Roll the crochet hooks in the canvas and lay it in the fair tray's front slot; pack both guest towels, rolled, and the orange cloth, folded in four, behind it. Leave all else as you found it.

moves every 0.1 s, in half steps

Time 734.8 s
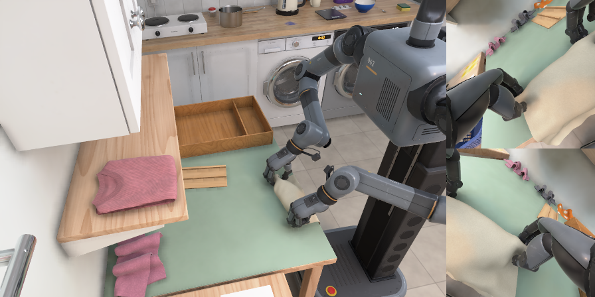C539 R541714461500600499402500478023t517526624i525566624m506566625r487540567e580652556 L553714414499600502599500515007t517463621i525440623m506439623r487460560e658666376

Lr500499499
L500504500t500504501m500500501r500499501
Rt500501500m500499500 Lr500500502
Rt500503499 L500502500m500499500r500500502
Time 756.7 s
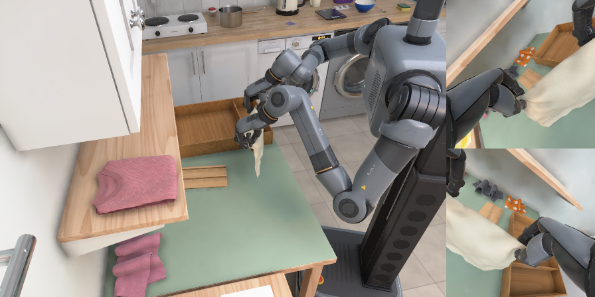C539 R522662503500600498401500516002t517539622i525559624m506556624r486543556e597636573 L512662455500600502597500477000t517458622i524444625m506447623r486457557e582669394

B500500497
B500500496
B500500495
B500500494
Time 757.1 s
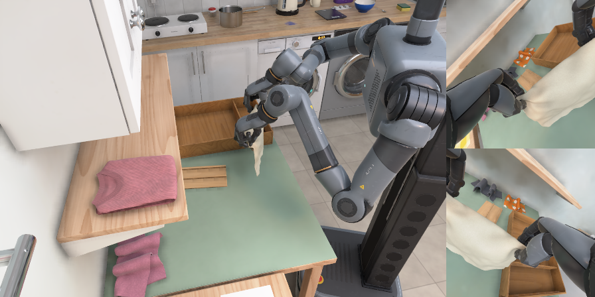C539 R522662504500600498402500517002t517539622i525559624m506556624r486543556e598636573 L512662457500600502597500476000t517458622i524444625m506447623r486457557e581669395

B500500494
B500500494
B500500494
B500500493
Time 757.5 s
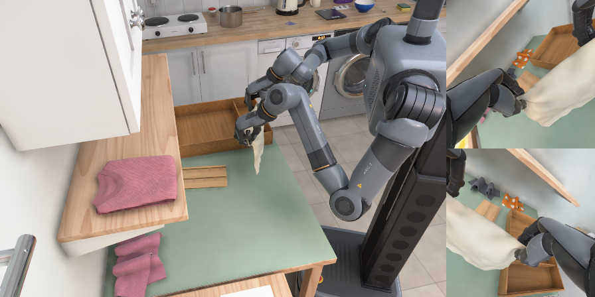C539 R523662506499600498402500519002t517539622i525559624m506556624r486543556e600636574 L512662459500600502597500474000t517458622i524444625m506447623r486457557e580669396

B500500493
B500500493
B500500492
B500500492
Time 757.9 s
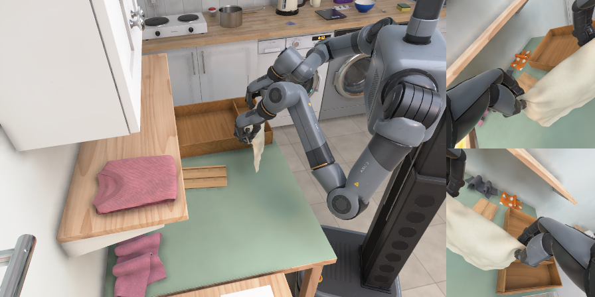C539 R524662509499600498402500522002t517539622i525559624m506556624r486543556e603636575 L512662462500600502596500472000t517458622i524444625m506447623r486457557e578669397

B500500492
B500500492
B500500491
B500500491
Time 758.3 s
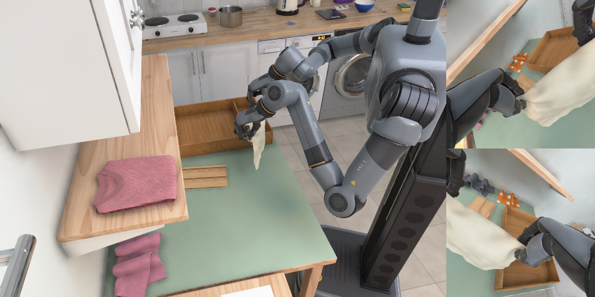C539 R526662512499600498403500524002t517539622i525559624m506556624r486543556e606636576 L512662465500600502595500470000t517458622i524444625m506447623r486457557e577669398

B500500491
B500500491
B500500491
B500500491
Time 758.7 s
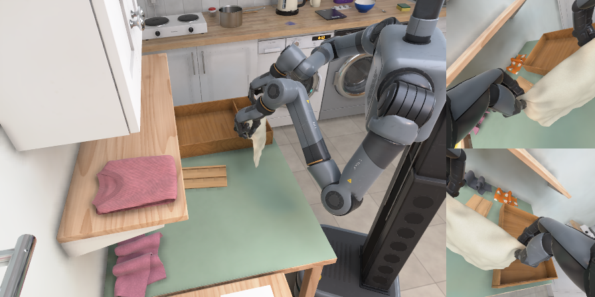C539 R527662515499600498404500527001t517539622i525559624m506556624r486543556e609636577 L513662469500600502594500467000t517458622i524444625m506447623r486457557e575669400

B500500491
B500500492
B500500492
B500500492
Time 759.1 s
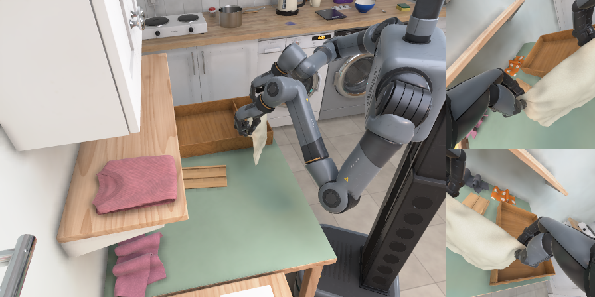C539 R529662518499600498404500529001t516539622i525559624m506556624r486543556e612636577 L513662472500600502593500465000t517458622i524444625m506447623r486457557e574669402

B500500492
B500500493
B500500493
B500500493
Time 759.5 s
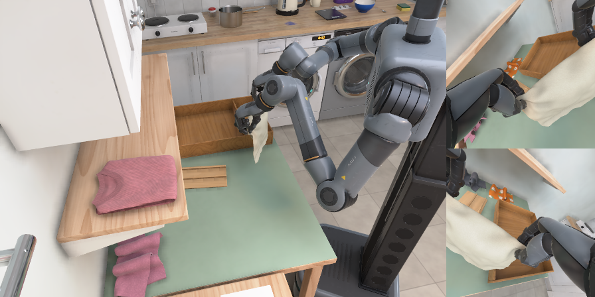C539 R530662520499600498405500531001t516539622i525559624m506556624r486543556e615636578 L513662475500600502593500462000t517458622i524444625m506447623r486457557e572669403

B500500493
B500500494
B500500495
B500500496
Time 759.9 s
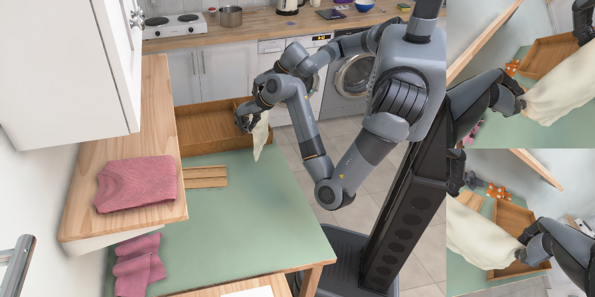C539 R531662522499600498406500533001t516539622i525559624m506556624r486543556e617636578 L514662477500600502592500461000t517458622i524444625m506447623r486457557e571669404

B500500496
B500500496
B500500497
B500500498
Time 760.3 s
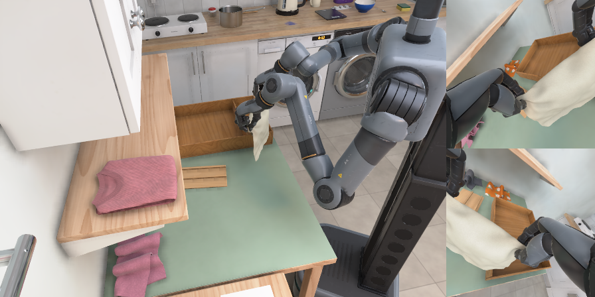C539 R532662523499600498406500534001t516539622i525559624m506556624r486543556e618636579 L514662478500600502592500460000t517458622i524444625m506447623r486457557e571669405

B500500498
hold
hold
B500500500
B500500498
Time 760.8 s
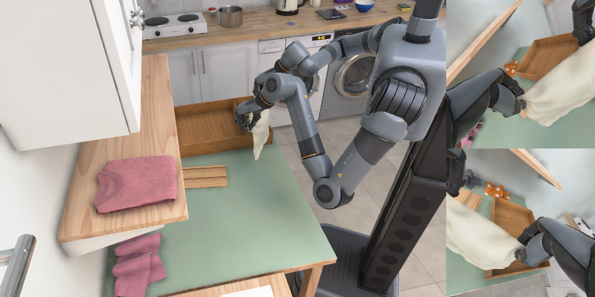C539 R532662524499600498406500534001t516539622i525559624m506556624r486543556e619636579 L514662479500600502591500460000t517458622i524444625m506447623r486457557e571669406

B500500496
B500500494
B500500493
B500500492
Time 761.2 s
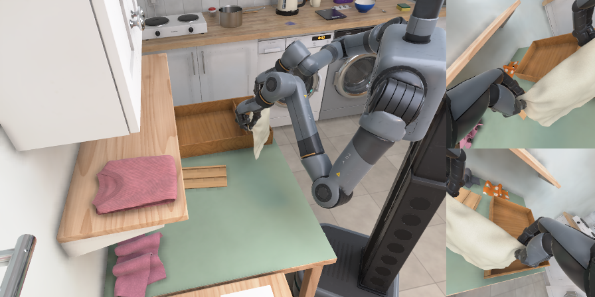C539 R533662525499600498407500536001t516539622i525559624m506556624r486543556e621636579 L514662481500600502591500458000t517458622i524444625m506447623r486457557e570669407

B500500492
B500500492
B500500493
B500500493
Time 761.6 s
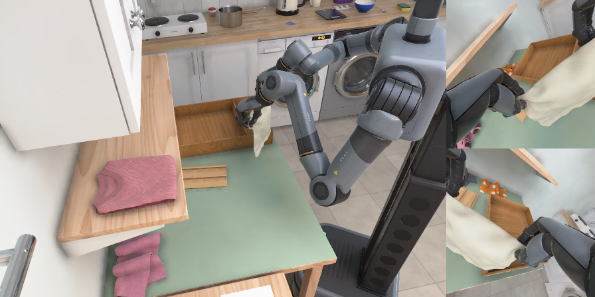C539 R534662528499600498407500538001t516539622i525559624m506556624r486543556e624636579 L515662484500600502590500456000t517458622i524444625m506447623r486457557e569669408

B500500494
B500500495
hold
hold
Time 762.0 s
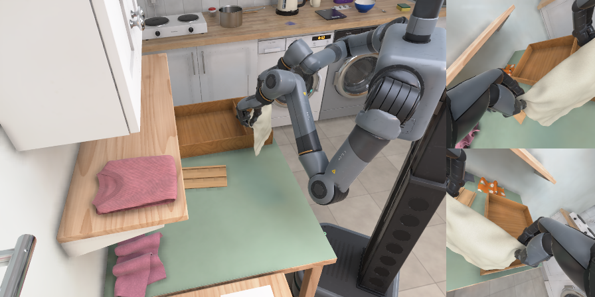C539 R535662529499600498408500539001t516539622i525559624m506556624r486543556e625636579 L515662485500600502589500455000t517458622i524444625m506447623r486457557e568669409

hold
R496498502500498500500 L498500502500498500500
R493498507 L496498504
R487498513500496500500 L495498509500496500500
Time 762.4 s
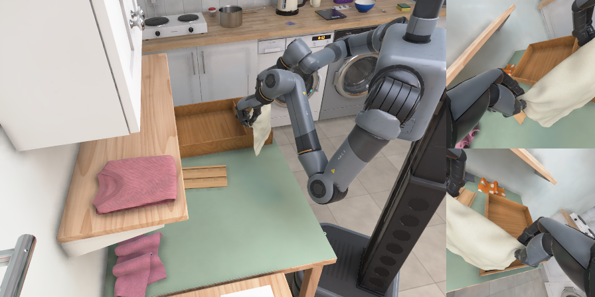C539 R534662530499600498407500538001t516539622i525559624m506556624r486543556e625635580 L515662486500600502590500456000t517458622i524444625m506447623r486457557e567669410

R484498518500494500500 L493498511500494500500
R478498520500492500500 L492498515500492500500
R474496523500490500500 L490496519500490500500
R469496527500488500500 L488496521500488500500
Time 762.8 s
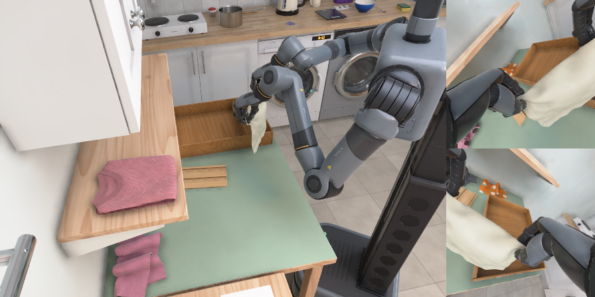C539 R529662535500600498405500531001t516539622i525559624m506556624r486543556e625633581 L512662490500600502593500462000t517458622i524444625m506447623r486457557e565669414

R467496532500488502500 L486498524500488500500
R467496534500488502500 L487498528500488500500
R467498534500488500500 L487496528500488500500
R465498534500488500500 L487498528500488500500
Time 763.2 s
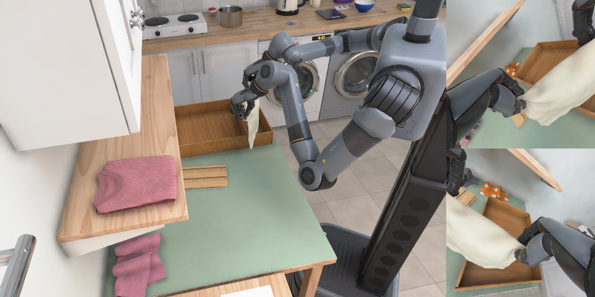C539 R521661542500600499402500522001t517539622i525559624m506556624r486543556e624631581 L509661495501600501596500471000t517458622i524444625m506447623r486457557e562667420

R465498534500486500500 L487500528500486500500
R467498534500486500500 L489498527500486500500
R467498534500488502500 L489498529500488500500e478486520
R465498534500488502500 L489500531500488500500e469480513
